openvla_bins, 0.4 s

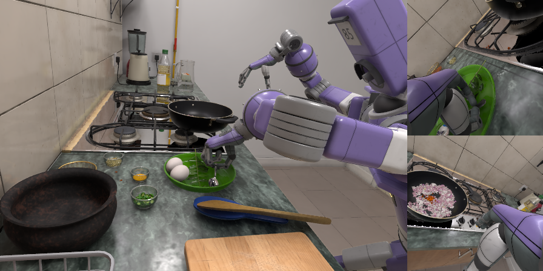R 212 -201 1076, -10 93 35, -93 -22 30, 96, tips 15 -12 123, 21 106 124, 4 106 125, -13 107 122. L 33 102 771, -14 96 25, 98 17 -7, 0, tips 18 -36 107, 19 -54 108, 7 -45 63, -10 -43 56. Camera 1252, 10 -93 -35

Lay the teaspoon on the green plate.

128 128 128 128 128 128 255 128 128 128 128 128 128 128 128 128 128 128 128 128 128 128 128 128 128 11 128 131 128 127 124 128 128 128 130 128 128 130
